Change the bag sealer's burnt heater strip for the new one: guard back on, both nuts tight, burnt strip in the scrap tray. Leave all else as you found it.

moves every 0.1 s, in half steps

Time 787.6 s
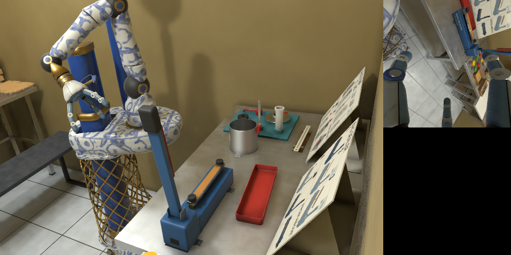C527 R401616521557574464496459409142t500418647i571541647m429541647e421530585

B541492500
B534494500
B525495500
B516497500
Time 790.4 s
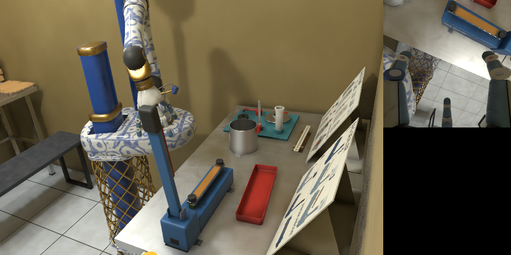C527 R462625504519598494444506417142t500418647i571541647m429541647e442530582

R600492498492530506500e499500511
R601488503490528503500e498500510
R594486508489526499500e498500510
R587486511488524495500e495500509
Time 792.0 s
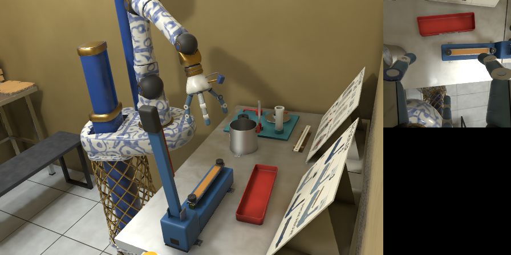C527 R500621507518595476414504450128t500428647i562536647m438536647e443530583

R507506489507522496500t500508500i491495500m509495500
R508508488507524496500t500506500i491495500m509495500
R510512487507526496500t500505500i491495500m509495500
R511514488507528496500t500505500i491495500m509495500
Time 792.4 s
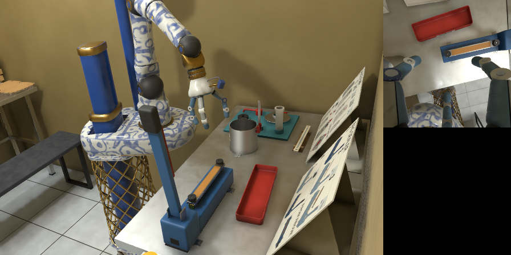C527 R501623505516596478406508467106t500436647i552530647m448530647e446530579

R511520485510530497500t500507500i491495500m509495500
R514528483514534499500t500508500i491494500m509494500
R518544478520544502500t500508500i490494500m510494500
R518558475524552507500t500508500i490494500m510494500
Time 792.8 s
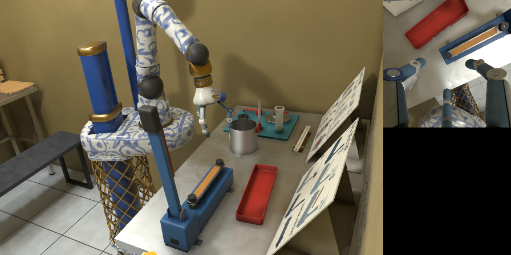C527 R504630501511598486401510496083t500445647i541523647m459523647e452531570

R518566475523552509500t500508500i490494500m510494500
R515562477520544509500t500508500i489494500m511494500
R513550484516532507500t500510500i489494500m511494500
R510536490511522507500t500512500i495497500m505497500
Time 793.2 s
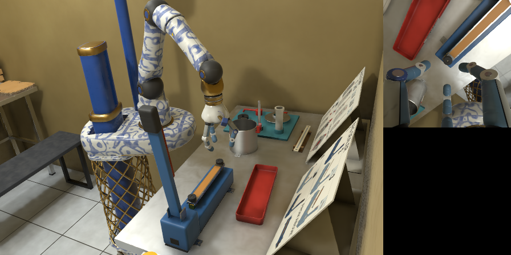C527 R507642497501600499403502526057t500456647i529517647m471517647e464537556

R503520495505512503500t500512500i495497500m505497500
R500506497501504502500t500513500i496498500m504498500
Rt500505498i491495497m509495497
R500500500500500500500t500518493i475486488m525486488
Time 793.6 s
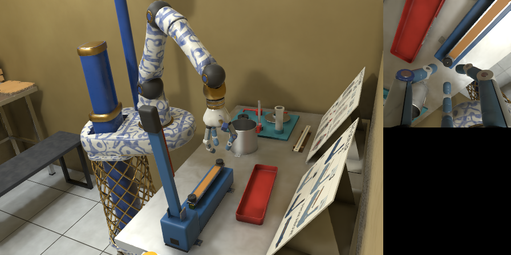C527 R507644497500600500404500529038t500469646i522513646m478513646e467539553

Rt500504499i497498499m503498499
Rt500513497i489494495m511494495
Rt500494504i514508506m486508506
Ri511506504m489506504
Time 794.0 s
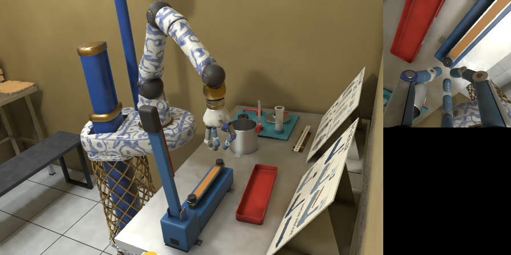C527 R507644497500600500404500529024t500477645i516509644m484509644e467539553

hold
R500502500
R500516497t500499500
R499534496
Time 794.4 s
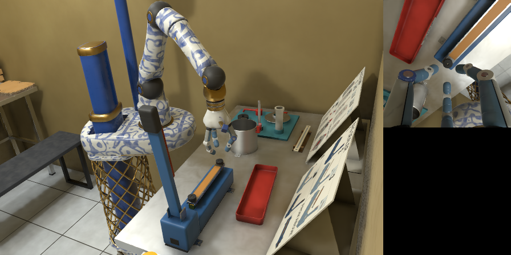C527 R507646496500600500404500529040t500472647i524514647m476514647e467539553

R499546496
R499548496
R500540497
R499530498
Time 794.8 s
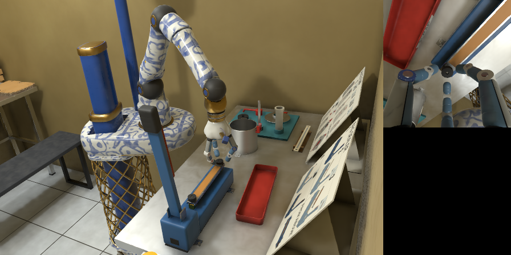C527 R507655496500600500404500529040t500472647i524514647m476514647e470542548

R500516500
hold
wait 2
R498500501
R500504500
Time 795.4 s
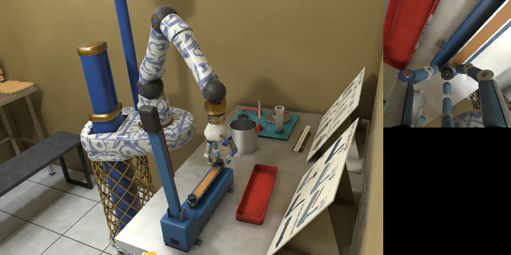C527 R507657496500600500404500529040t500472647i524514647m476514647e471543548

R500508500
R500510500
R500508500
R500498500
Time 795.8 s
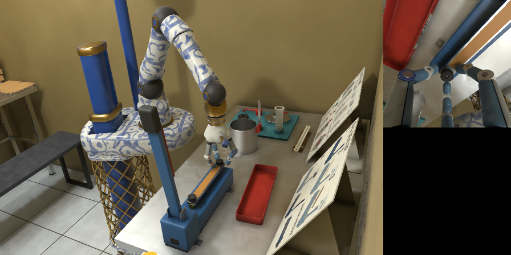C527 R507658496500600500404500529040t500472647i524513646m476514647e471543547

hold
hold
R500500500
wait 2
R500498500t500503500i498499500m502499500
Rt500509500i493496500m507496500
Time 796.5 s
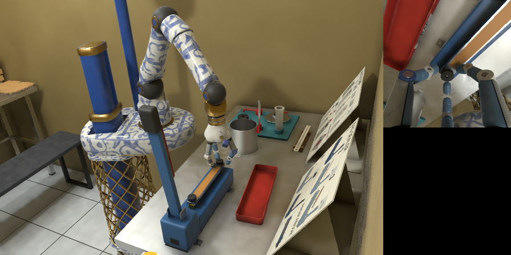C527 R507658496500600500404500529038t500473647i524513647m476513647e471543547

R500498500t500504500i497499500m503499500
Rt500505498i493496498m507496498
Rt500503500i498499500m502499500
Rt500504500i496498500m504498500
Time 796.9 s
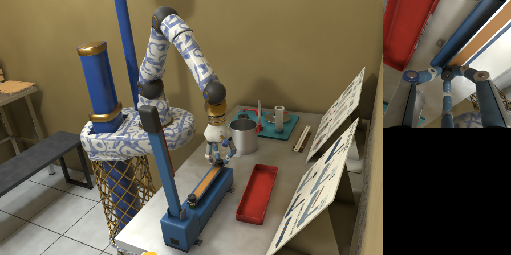C527 R507658496500600500404500529025t500480646i518510646m482511646e471543547

Rt500503501m499501501
Rt500501500i499499500m501499500
Rt500505498i494496497m507496497
R500500500t500508496i490494495m512493494
Rt500508496i490494495
Rt500508496
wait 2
R500498500500456500500
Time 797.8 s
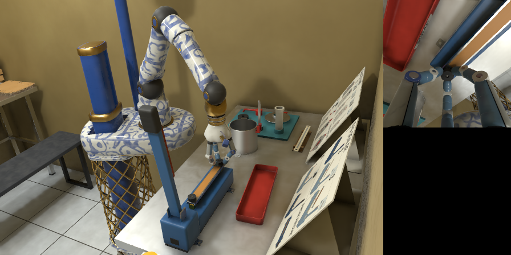C527 R507658496500600500404500527021t500482646i516509646m483510646e471543547

R500498500500412500500
R500498500500392500500i490494495m511494495
R500498500500392500500t500509496i489493494m513493494
R499498498500392500500t500511495i487492493m514492492e476500483
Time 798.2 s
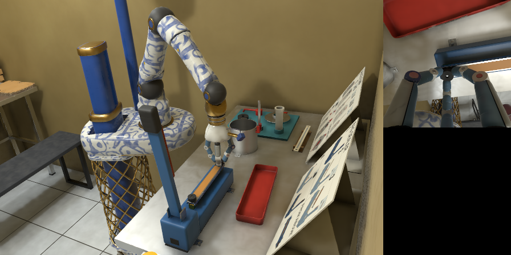C527 R507658496500600501412500452021t500482646i516510646m483509646e468543545

R499498498500390500500m515492492
R500498500500390500500i487491493
R500498500500392500500i488492493m516493492
R497498500500392500500
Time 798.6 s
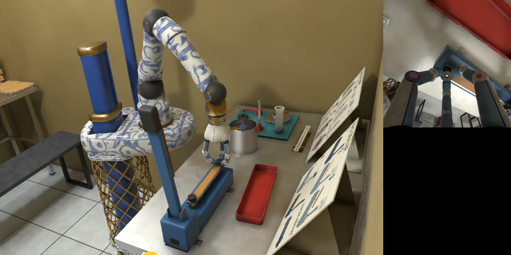C527 R507658496500600501463500407021t500482646i515510646m483509646e464544542

R499498498500392500500e475504482
R500500500500390500500
R499498498500392500500
R499498498500392500500
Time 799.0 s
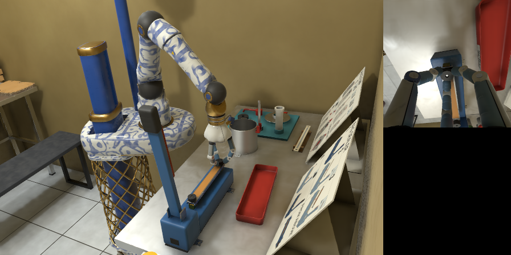C527 R507658496500600501549501413021t500482646i516509646m484509646e460545538

R500500500500390500500e474508480
R500500500500390500500
R499498498500392500500
R500498500500392500500
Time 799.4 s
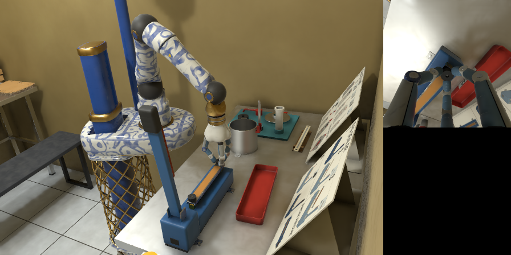C527 R507657496500600500596500474021t500482646i516509646m484509646e455546534

R500500500500390500500e473512476
R500500500500390500500
R500500500500392500500
R500500500500392500500i487491493
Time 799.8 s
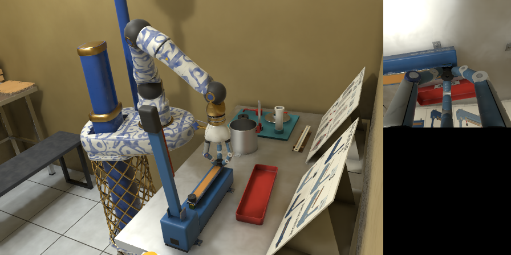C527 R507657496500600501591500541021t500482646i516509646m484509646e449549530

R500500500500390500500e470520476
R498500501500390500500
R498500501498392501500
R498500501498392501500e471524474
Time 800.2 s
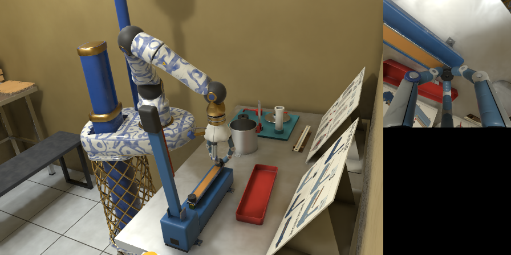C527 R507657496499600500525500597021t500482646i516509646m484509646e444553525

R498500501500394500500
R498500501500408500500
R498500501500428500500
R498500501500458500500
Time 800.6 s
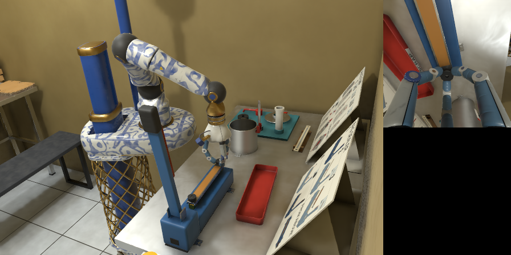C527 R507657496500600500466500594021t500482646i516509646m484509646e439558520

hold
hold
hold
R500498500501516502500t500506497i494496497m508496496
R500498500501536502500t500499500i499500500m501500500
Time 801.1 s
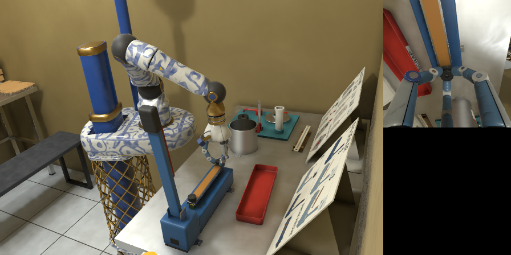C527 R507657496500600500466500594021t500481646i516509646m484509646e439558520

R500498500500568500500i501501500m499500500
R500498500500598500500t500498500i501501500m498500500e519476520
R500500500500612500500t500498500i501501500
R500500500500614500500t500498500i502502500m498500500
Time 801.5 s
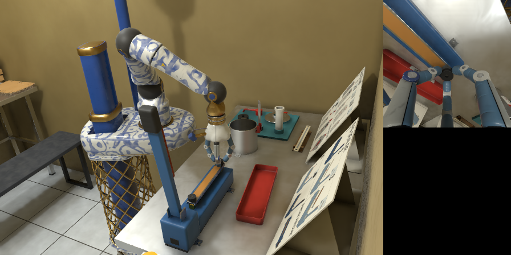C527 R507657496499600500517500598026t500479646i518509646m482511646e443554524

R500498500499614498500t500498500m498501500
R500498500499614498500
R500500500500614500500t500498500i501501500e523484522
R500500500502614499500i502501500m499501500
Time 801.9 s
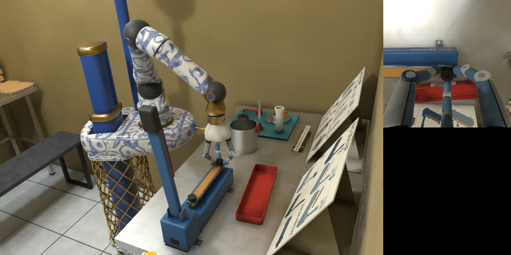C527 R507657496500600500590500544030t500477646i520511646m480511646e449549530

R500498500502614499500
R500498500500614500500t500499500
R503500500500614500500m499501500
R500500500500614500500
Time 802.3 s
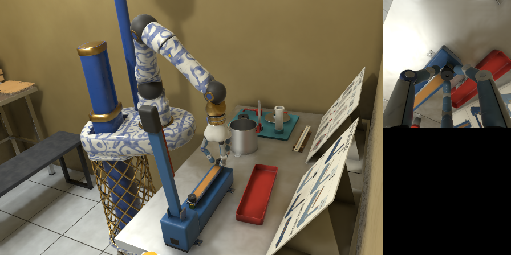C527 R507657496500600500593500464033t500475646i521512646m479512646e455546535

R500500500500612500500e520492518
R500498500500612500500
R500500500502612499500
R501500502500614500500
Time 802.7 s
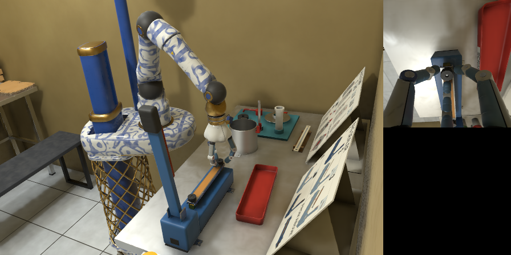C527 R507657496500600501537501407034t500475646i521512646m478513646e460545538

R500500500500614500500
R500498500500614500500e517494517
R498500501499614498500
R500500500500614500500
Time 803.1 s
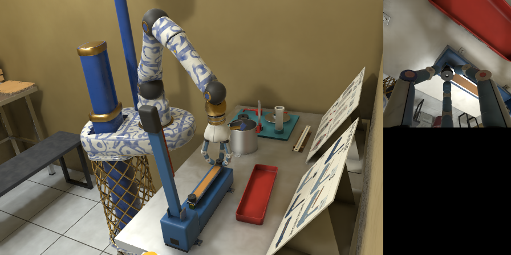C527 R507657496500600501466501406034t500475646i521512646m478513646e464543542

R501500502500614500500
R500498500500614500500
R498498501500614500500e516498513
R500500500500614500500
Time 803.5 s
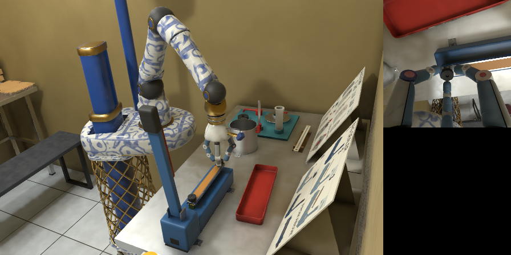C527 R507657496500600500404500472034t500475646i521512646m478513646e468543546

R500502500500614500500
R501500502500610500500t500502500i498499500m502499500
R501498502500594500500t500504500i496498500m504498500
R500500500500572500500t500504500
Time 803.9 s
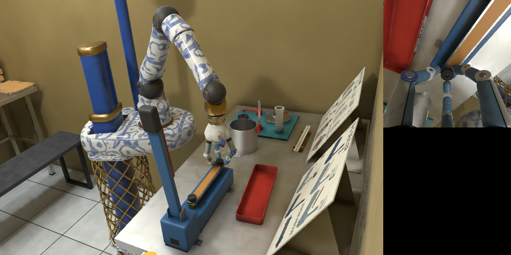C527 R507657496500600500409500540032t500476646i521512646m479512646e473543549

R500500500500540500500t500504500i496498500m504498500
R500500500500514500500t500501500i499500500m501499500
Rt500504498i494497497m506497497
R500500500500500500500t500506497i491495496m508495496
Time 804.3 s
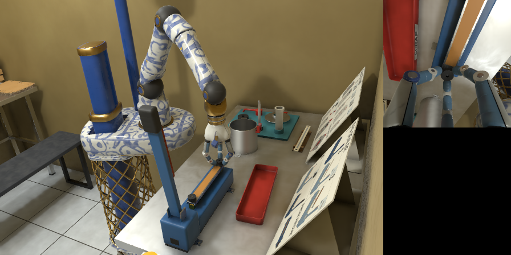C527 R507658496500600500422500562024t500480646i518510646m483510646e474543549

R500500500500492500500t500505498i493496497m506497497
R500498500500456500500t500505498i492496496m506496497
R500498500498416501500t500506497i491495495m508496496e479498487
R500498500498396501500t500508497i490493495m510495496
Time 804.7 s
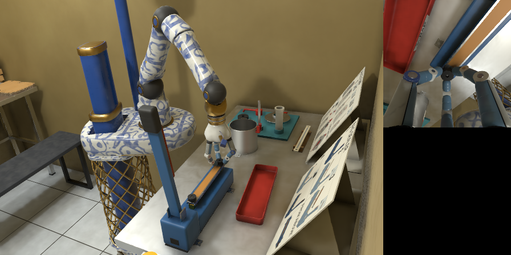C527 R507658496500600500407500536022t500481646i517511646m483509645e472543548

R500498500500392500500t500508496i489492494m512495494
R500498500500392500500t500510496i488491493m514495493
R500498500500392500500i487490493m515494493
R500496500500390500500
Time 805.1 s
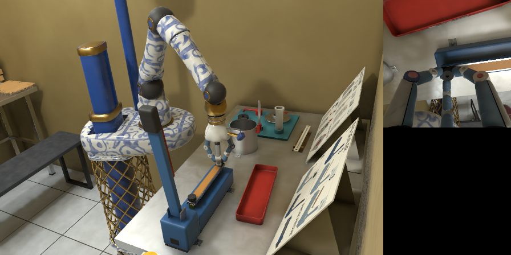C527 R507658496500600500413500451021t500482645i516510645m484509645e468543545

R500496500500390500500m514494493
R500498500500392500500e475502482
R500498500500392500500
R500496500500392500500
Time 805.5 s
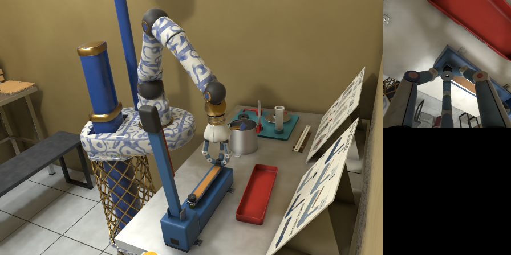C527 R507657496500600500465500406021t500482646i516510646m484509645e463543542

R500498500500392500500
R500498500500392500500t500510495i488489492m515495492
R500496500500392500500e476506481
R500496500500390500500
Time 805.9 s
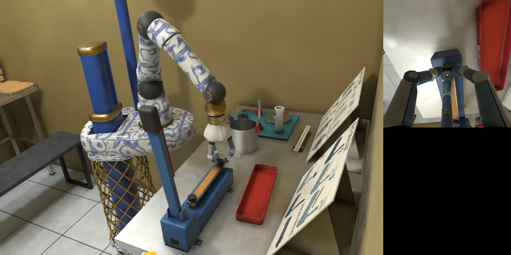C527 R507657496500600500550500413021t500481646i517509646m484509645e459544538

R500496500500392500500
R501496502498392501500
R501496502498392501500e475510479
R500496500500392500500
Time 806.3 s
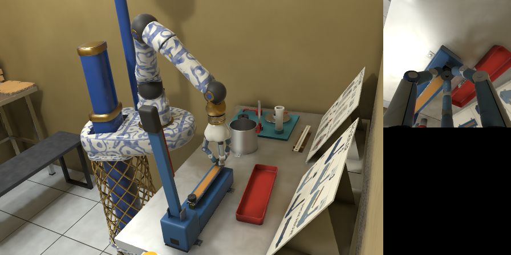C527 R507657496500600500597500474021t500481646i517509645m484509645e454546535

R500496500501392502500
R498496501501392502500
R498498501500392500500
R498496501500390500500m513495493e471516477
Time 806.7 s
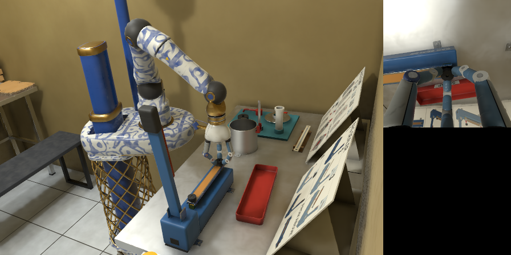C527 R508657496500600500586500550021t500481645i517509645m484509645e450549530

R498496501500392500500
R498496501500392500500
R498496501500392500500
R498496501500392500500e470526473
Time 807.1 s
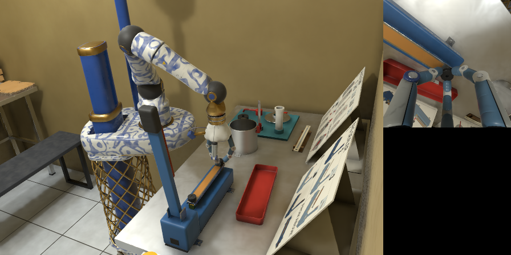C527 R508657496500600500525500597021t500481645i517509645m484510645e444553525

R498496501500394500500t500508497i490493495m510496496
R497496500500408500500t500503499i497498499m504499499
R497496500500436500500t500499500i501500500m500501500
R500498500500502500500t500499500i502500500m500501500
